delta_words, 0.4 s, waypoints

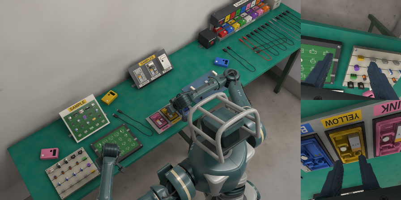R 69 1409 957, -28 89 37, -81 -1 -59, 27. L -255 1341 592, -24 97 9, -79 -14 -60, 60. Base. Camera 1474, -3 81 59, 100 3 0

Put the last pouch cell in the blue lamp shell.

R right 105 up 15 away 99 tipnear 20 ccw 2 tipright 16 open 1 L right 0 B500500500
